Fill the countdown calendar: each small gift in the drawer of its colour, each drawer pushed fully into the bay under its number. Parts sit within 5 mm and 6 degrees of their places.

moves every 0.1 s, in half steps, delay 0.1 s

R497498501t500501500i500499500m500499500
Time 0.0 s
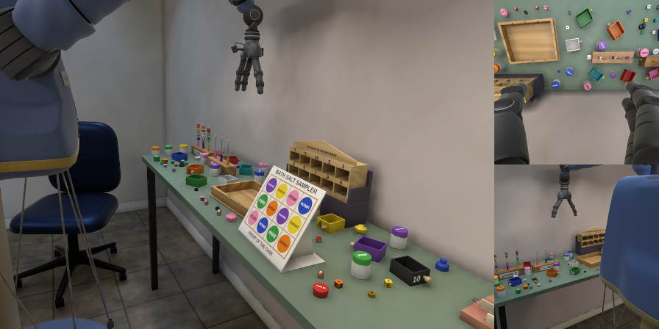C515 R503514590500600500458500591152t500408677i515590678m485590678e475407484

R497502501t500509500i500491500m500491500
R496510501t500512500i500488500m500488500
R496526501t500511499i500489499m500489499
R497544501t500508499i500490499m500490499
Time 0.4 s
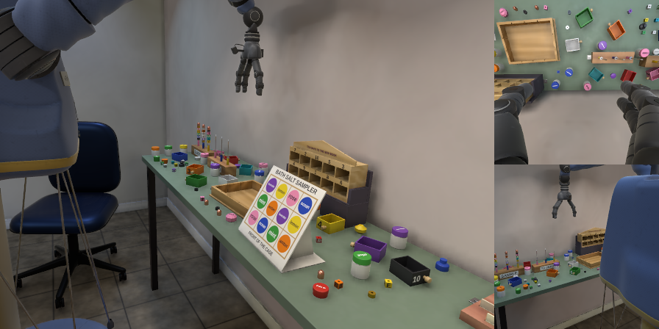C515 R502517590499600500458500591135t500420677i515578678m485578678e477408484

R497556501t500506500i500489500m500489500
R497560501t500506500i500488500m500488500
R497546501t500506500i500488500m500488500e514526507
R496530501t500507500i500488500m500488500
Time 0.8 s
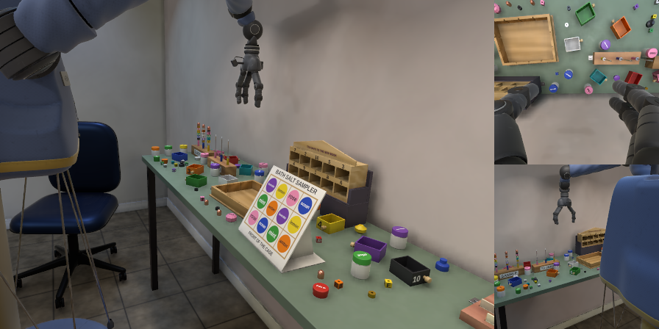C515 R503529590499600500458500591112t500429677i515563678m485563678e481415484

R496512501t500508500i500488500m500488500
R496504501t500509500i500488500m500488500
Rt500509500i500488500m500488500
Rt500509500i500488500m500488500
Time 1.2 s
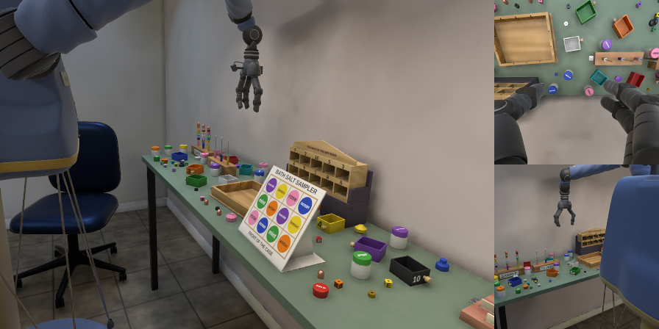C515 R503531590500600500458500591087t500439677i515549678m485549678e481416484

Rt500510500i500488500m500488500
Rt500510500i500488500m500488500
Rt500511500i500488500m500488500
R495494502t500512500i500488500m500488500
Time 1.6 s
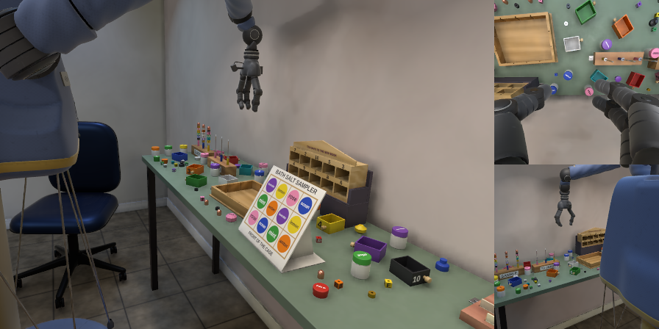C515 R503531590500600500458500591060t500451677i515534678m485534678e481416484

Rt500512500i500495500m500495500
R495496502t500512500i500495500m500495500
Rt500512500
Rt500502499
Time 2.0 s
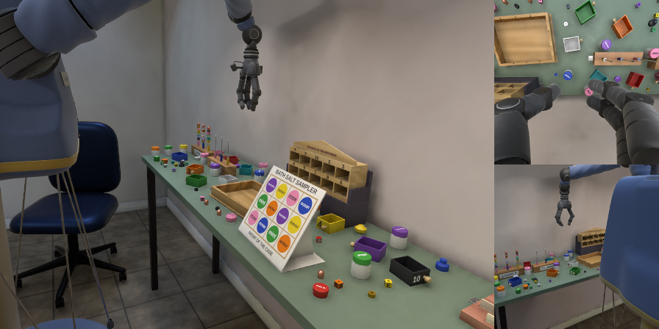C515 R502530590500600500458500591037t500467677i515527678m485527678e481415485

Rt500509497i500491498m500491498
Rt500502500i500499500m500499500
Rt500510498i500495498m500495498
Rt500501502i500504501m500504501e504502506
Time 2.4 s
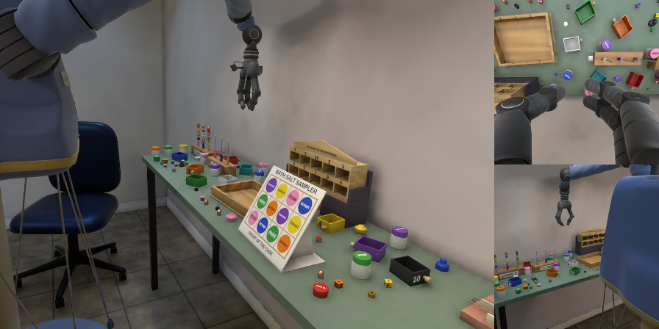C515 R502531590500600500458500591027t500473675i515522677m485522677e481415485

Rt500500501e506498507
Re507498505
Re509498505
Re509496505
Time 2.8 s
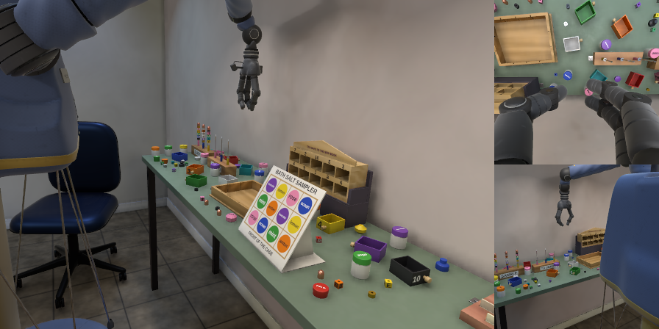C515 R502530590500600500458500591030t500473676i515525678m485525678e482414485

R497500501e511494506
Re512494507
Re512492507
Re512490507
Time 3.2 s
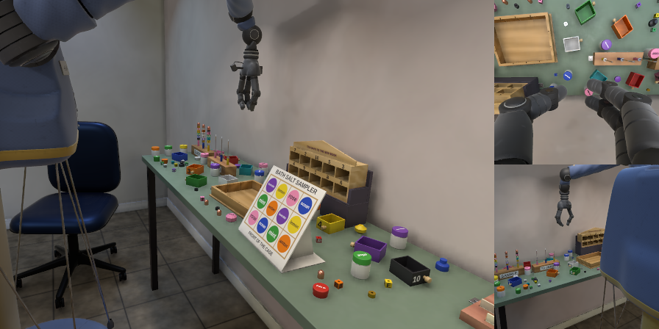C515 R502531590499600500458500591030t500473676i515525678m485525678e484411486

Re512490507
Re512488507
Re514488509
Re514488509
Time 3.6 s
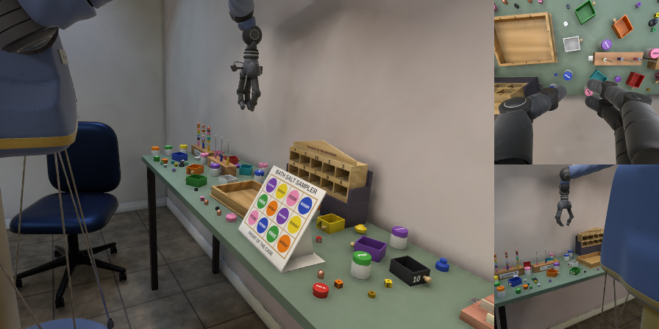C515 R502531590499600500458500591030t500473676i515525678m485525678e486408487

Re514488509
Re512488509
Re512488509
Re512490509
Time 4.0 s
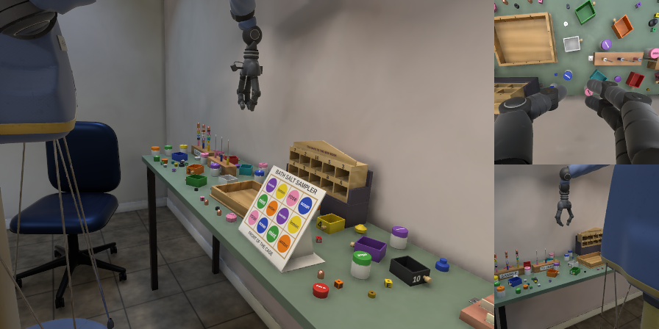C515 R502531590499600500458500591030t500473676i515525678m485525678e488404488

Re512490509
Re512490509
Re512488509
R497498501e511488510
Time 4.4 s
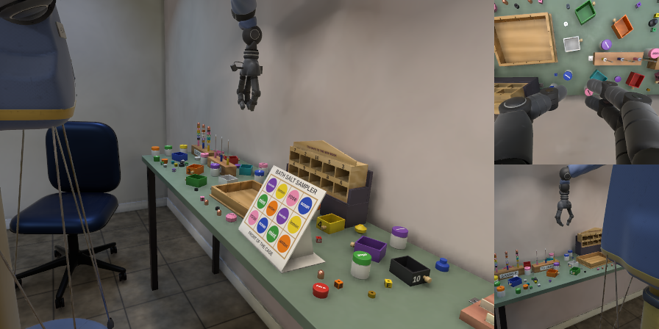C515 R502531590499600500458500591030t500473676i515525678m485525678e490400489

Re509488510
Re509490510
Re509490510
Re509488510
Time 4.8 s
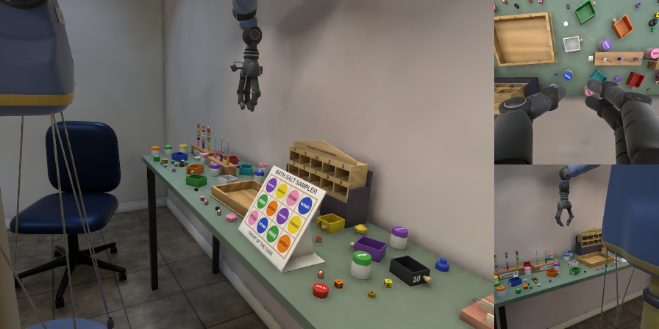C515 R502531590499600500458500591030t500473676i515525678m485525678e492397491

R497496501e509488510
Re509490510
Re507492509
Re505494508
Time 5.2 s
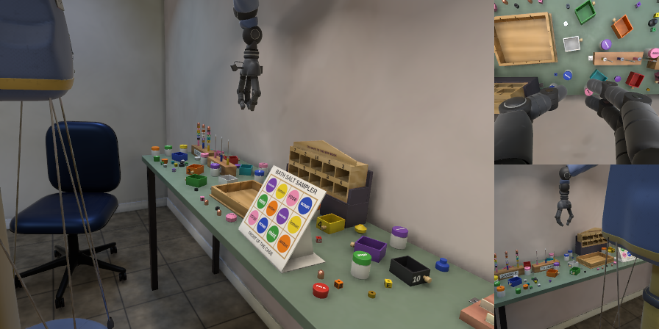C515 R502531590499600500458500591030t500473676i515525678m485525678e493393493

Re504496508
R497494501e502498505
Re502500505
Re502500505
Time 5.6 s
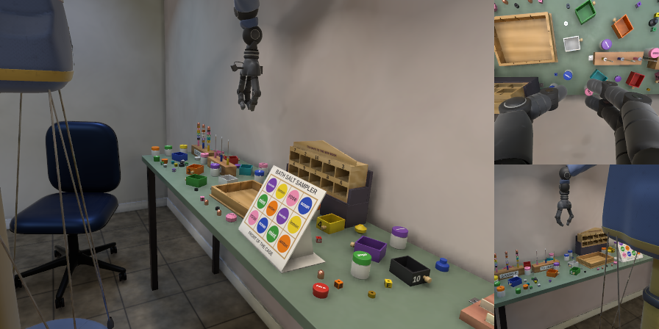C515 R502531590499600500458500591030t500473676i515525678m485525678e494391494

Re502500505
hold
hold
hold
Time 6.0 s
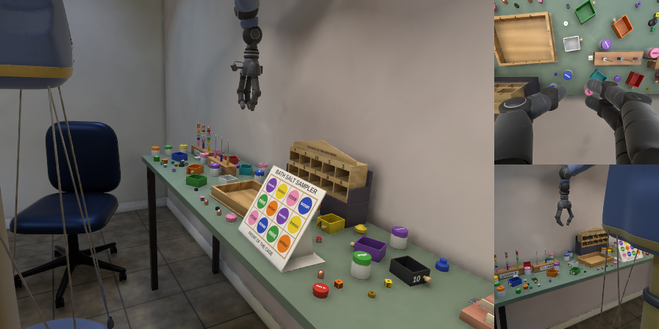C515 R502531590499600500458499591030t500473676i515525678m485525678e494391494

hold
hold
B501498506
B502495519
B503490534
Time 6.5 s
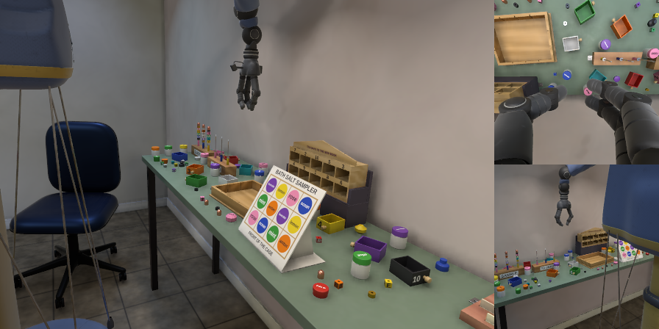C515 R501530593499600501456499590030t500473676i515525678m485525678e495391497

B504486546
B506483557
B507481566
B508480573
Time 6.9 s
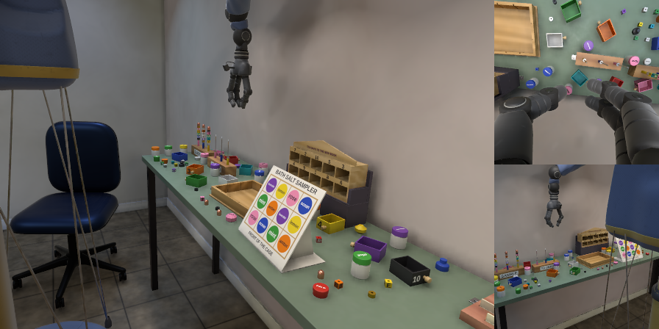C515 R485531619499600500440499580030t500473676i515525678m485525678e498391519

B508479575
B508479574
B508479571
B507481565
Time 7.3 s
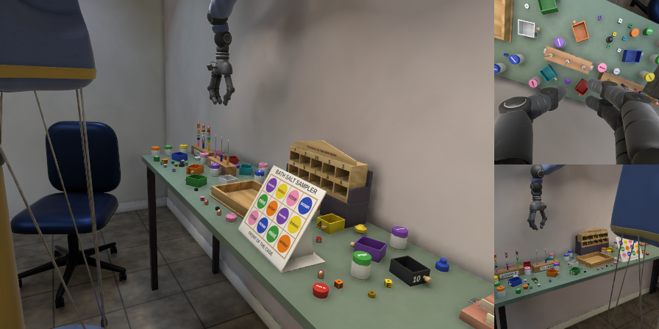C515 R462531644499600500424500565030t500473676i515525678m485525678e496391550

B505484555
B504488543
B503492530
B502496516
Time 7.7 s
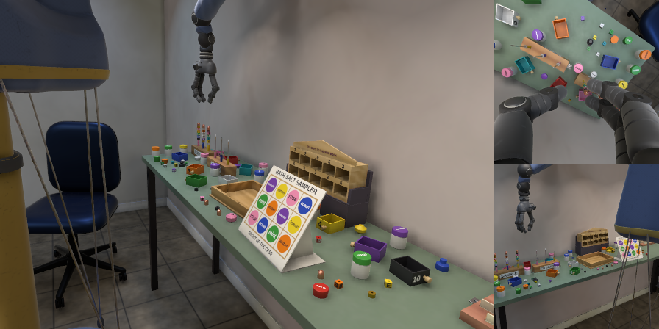C515 R448530655500600500417500556030t500473676i515525678m485525678e491390568

hold
hold
hold
hold
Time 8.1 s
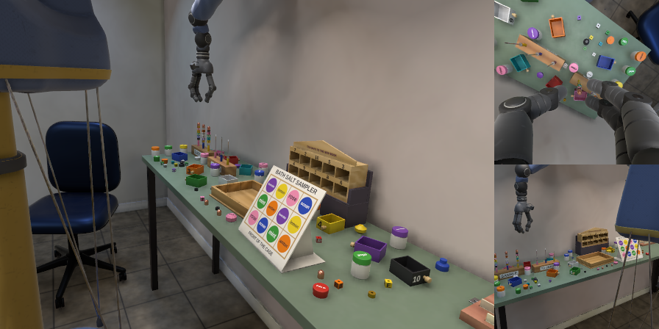C515 R447530656499600500417500556030t500473676i515525678m485525678e491391569

hold
hold
hold
R492508496t500501500
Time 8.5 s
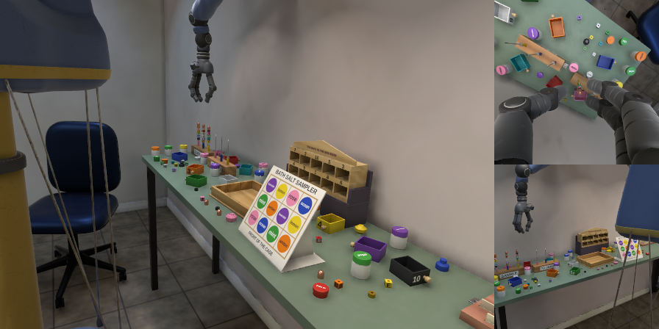C515 R448531656499600500417499556030t500473676i515525678m485525678e491391569

R487520493500498500500
R479540486500490500500
R473554483502478499500
R471560480502458499500e488524517
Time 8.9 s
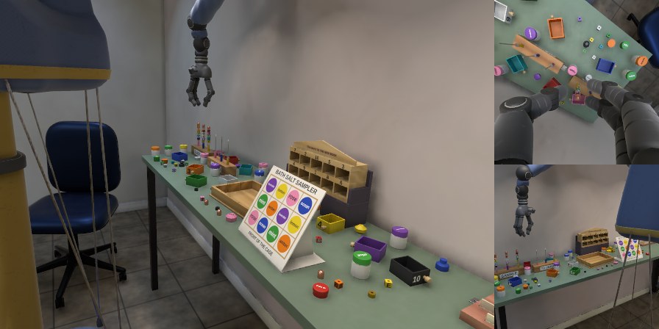C515 R444539653499600500413499549029t500474676i515525678m485525678e490395571

R472556481503442500500e488524517
R472550484503432500500e505542509
R476550483504426502500e505538506
R476550483504424502500e495524509
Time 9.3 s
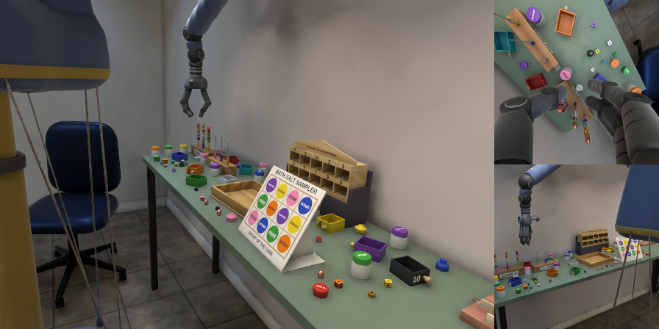C515 R438552649498600502400498496029t500474676i515525678m485525678e490401573

R476548483504424502500e507542505
R475548484504424502500e503542508
R476550483504424502500e505548506
R475548484502424503500e502546506
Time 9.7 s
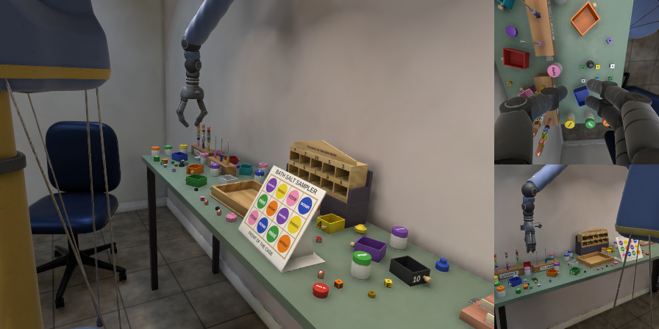C515 R433563646495600503418498443029t500474676i515525678m485525678e490408575

R475548484502424503500e508558504
R476548486502424503500e501554507
R478548485500424503500e495554509
R476552483500424503500e493552511
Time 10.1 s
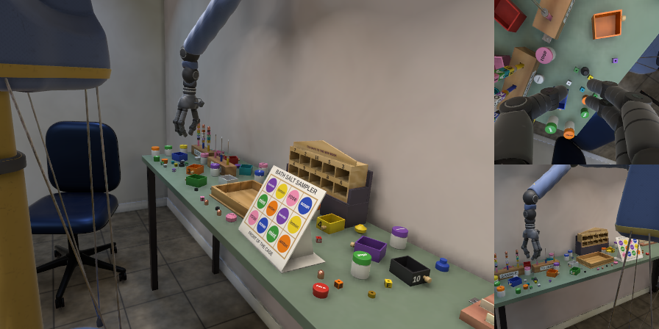C515 R429574643492600499461496408029t500474676i515525678m485525678e490418576

R475548484500424503500e481542518
R477548487500426503500e482546517
R475554484498432504500e482554517
R478552489500446503500e486560511
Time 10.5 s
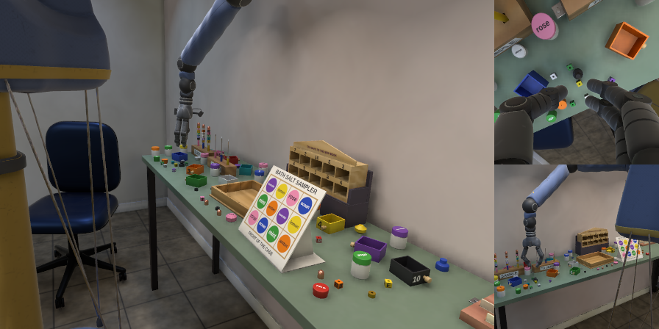C515 R425584640491599495507496400029t500474676i515525678m485525678e486428579

R481556489500460503500e486560508
R489548493500478500500e486550508
R495530497e489530506
R496514498
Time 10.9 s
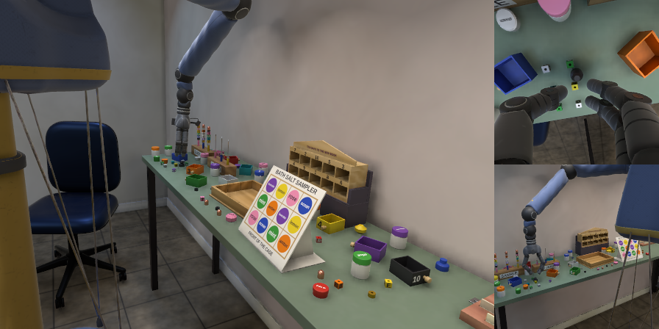C515 R423594638491599493526495404029t500474676i515525678m485525678e484437581

hold
hold
R497498500500500500500
hold
R502502499
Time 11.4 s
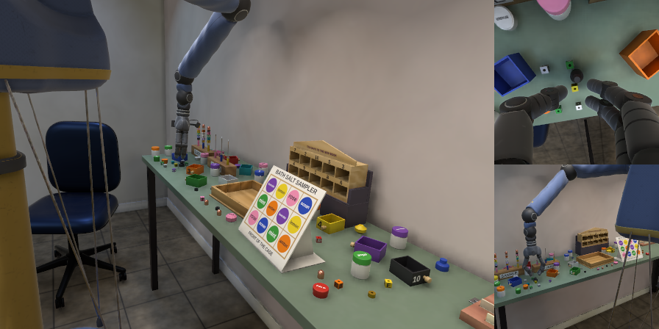C515 R423595638491599493526495404029t500474676i515525678m485525678e484438581

R506508501
R506514501
R500518500
R496522498
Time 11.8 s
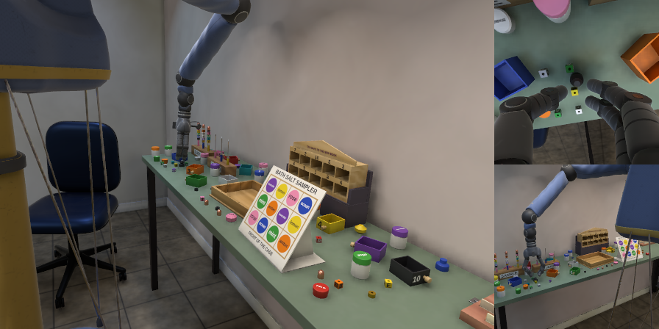C515 R424598639491599493526495404029t500474676i515525678m485525678e483440581

R496524498500498500500e502538493
R497522500e505546491
R499518498e504538492
R500510500
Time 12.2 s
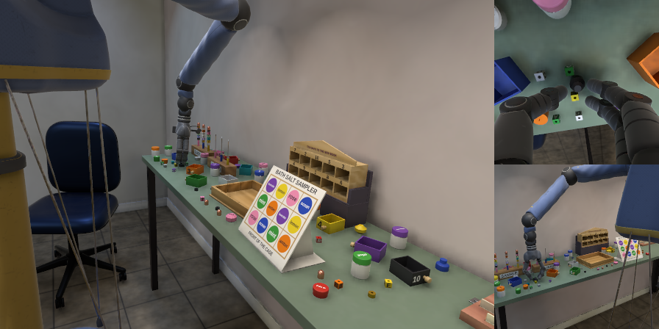C515 R424603638491599493527495404029t500474676i515525678m485525678e484447580

hold
hold
R496498498
Rt500502501i500498501m500502500
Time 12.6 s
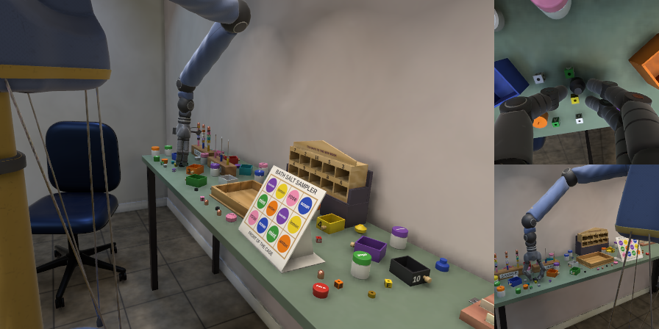C515 R424604639491599493527495404029t500474676i515525678m485525678e484448580

Rt500506498i500495498m500505501
Rt500507498i500495499
Rt500507498i500495499m500505501
Rt500505499i500495499m500505501
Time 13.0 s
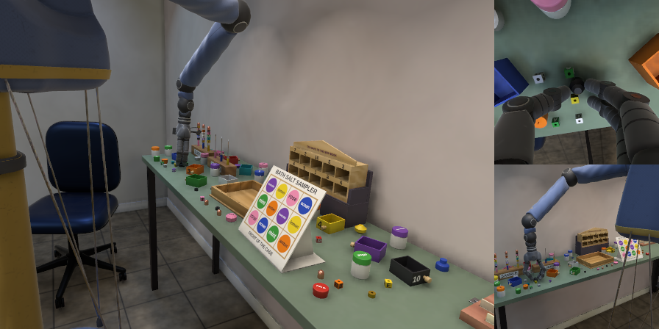C515 R424604639491599493527495404021t500482675i515520677m485531679e484448580

Rt500505499i500495499m500505501
Rt500505499i500495499m500505501
Rm500505501
Ri500495498m500504500
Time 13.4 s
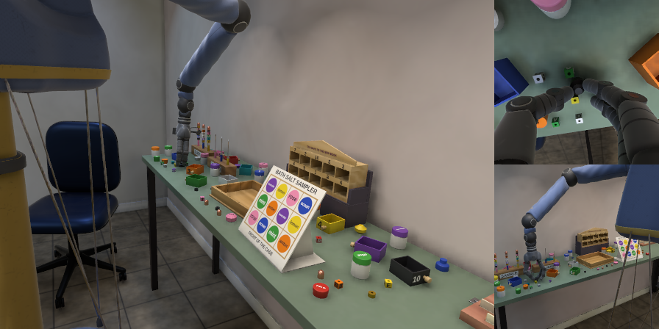C515 R424604639491599493527495404021t500484675i515519677m485536680e484448580

Rm500504500
Rm500504500
Rm500504500
hold
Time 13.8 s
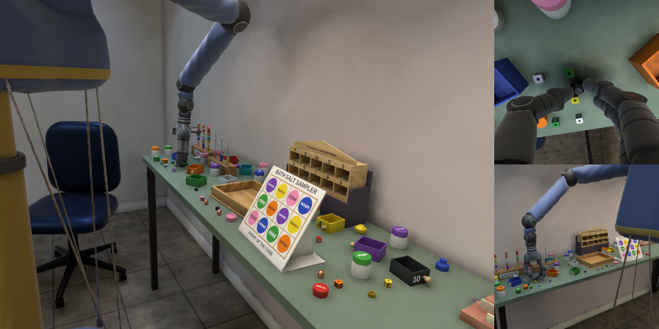C515 R424604639491599493527495404024t500484675i515519677m485542680e484448580

R499496498
R499488498
R500478497
R506462488
R517448476
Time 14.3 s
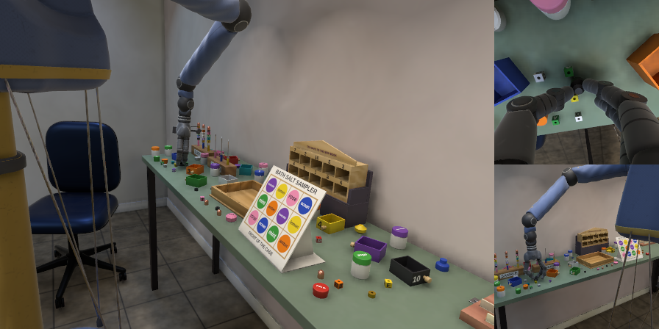C515 R424601638491599493527495404024t500484675i515519677m485542680e486445579

R530438458500502500500
R545436441
R557442427498504501500
R565452415498504501500
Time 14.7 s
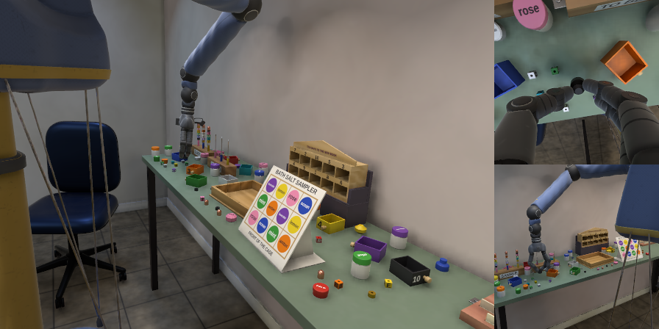C515 R434587626491599494525496403024t500484675i515519677m485542680e500434568

R572460407498506501500e580460421
R575464402498508501500
R577468398497510500500
R580470398499510498500e573470399
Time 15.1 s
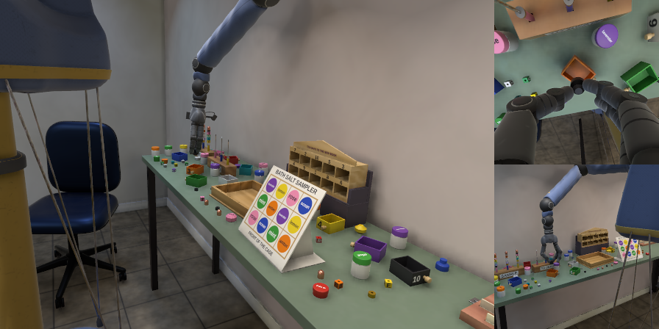C515 R448580608490599494521496402024t500484675i515519677m485542680e517426549

R580472398499512498500e571472390
R580472398497512500500e567478382
R579474396498512501500e559480379
R580472398498514501500e552472376
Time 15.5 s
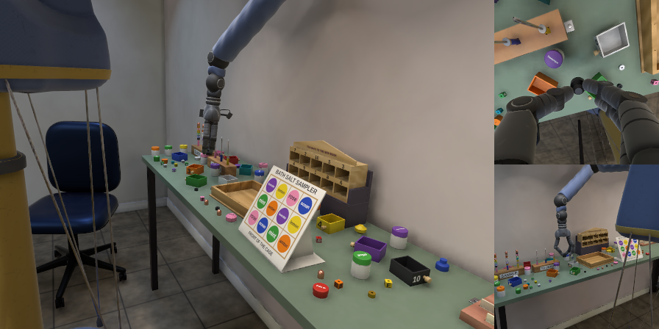C515 R465575586490599495512496401024t500484675i515519677m485542680e532420523

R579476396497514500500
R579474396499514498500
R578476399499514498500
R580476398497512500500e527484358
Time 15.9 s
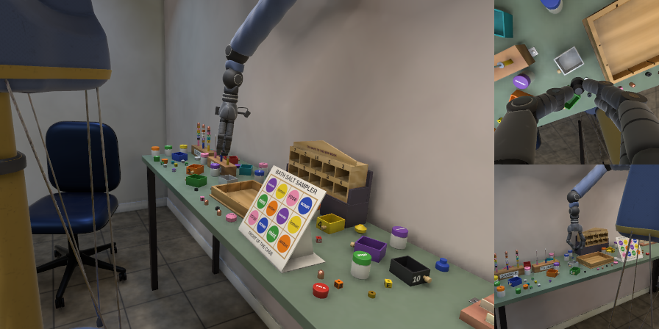C515 R485569562489599496500496400024t500484675i515519677m485542680e541416493

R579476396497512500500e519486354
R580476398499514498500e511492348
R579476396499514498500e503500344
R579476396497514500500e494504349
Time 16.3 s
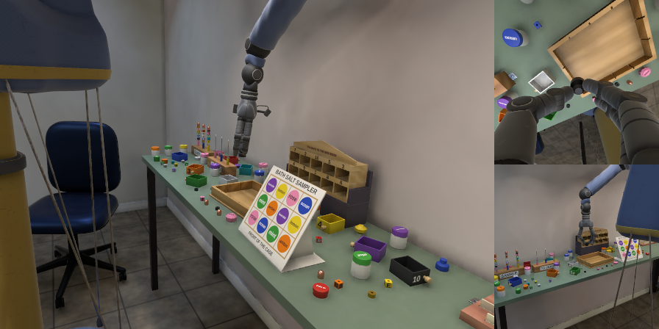C515 R501565542489599497492496400024t500484675i515519677m485542680e543414460

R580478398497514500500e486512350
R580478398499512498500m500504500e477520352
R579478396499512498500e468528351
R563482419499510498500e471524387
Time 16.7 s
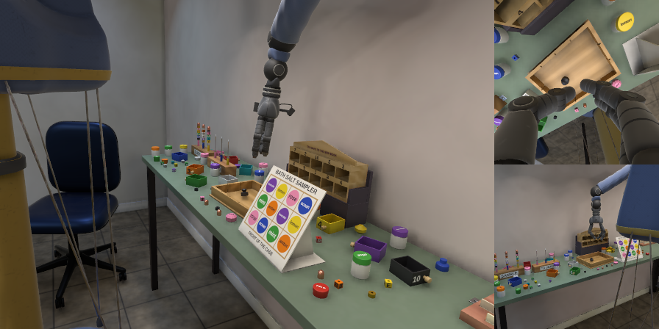C515 R518560520488599498482496402020t500487674i515514675m485544680e538418427

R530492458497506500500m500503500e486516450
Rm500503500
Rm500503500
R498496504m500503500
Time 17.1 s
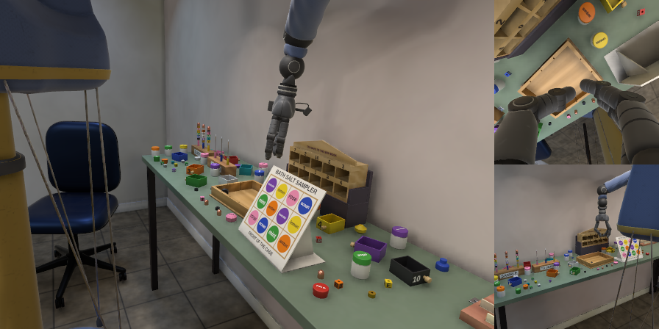C515 R525559512488599498478495402021t500487674i515514675m485548680e537420421

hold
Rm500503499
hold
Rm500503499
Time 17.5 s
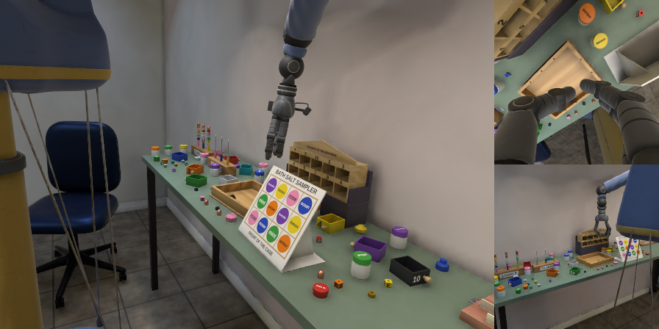C515 R525559512488599498478495402023t500487674i515514675m485550680e537420420

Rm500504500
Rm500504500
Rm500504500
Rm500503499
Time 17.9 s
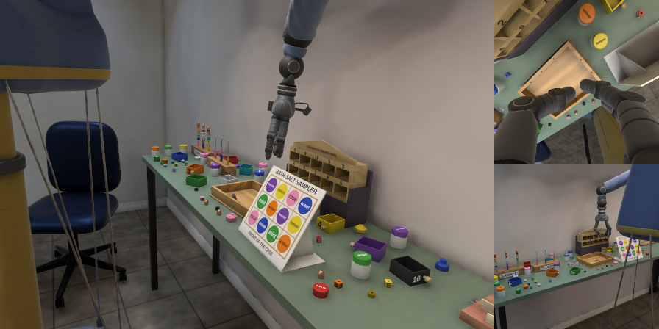C515 R525559512488599498478495402025t500487674i515514675m485555679e537420421

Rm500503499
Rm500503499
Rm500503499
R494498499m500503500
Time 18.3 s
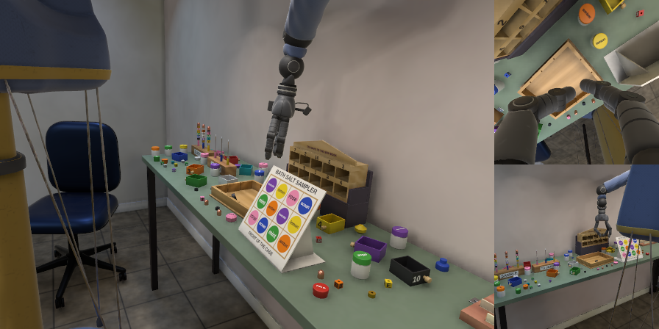C515 R525559512488599498478495402027t500487674i515514675m485559678e537420421

R488506502m500502500
R478514505500502500500e503516500
R467524506500510497500e502532503
R459532507501522494500e503534500
